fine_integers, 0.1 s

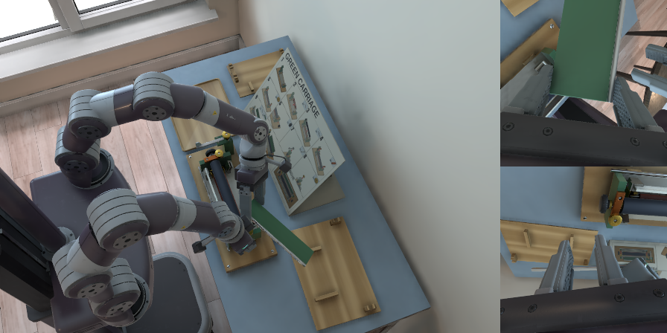R 389 -144 217, 27 3 -96, -26 97 -4, 30. L 441 -54 200, -22 -56 -80, -63 -54 55, 75. Base. Camera 270 -590 1474, 14 45 -88, 94 -34 -2
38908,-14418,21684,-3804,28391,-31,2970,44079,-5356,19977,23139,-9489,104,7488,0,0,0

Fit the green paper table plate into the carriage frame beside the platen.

39672,-15292,21845,-8491,26128,-1241,2970,44033,-5309,20014,23125,-9497,139,6503,0,8,-2
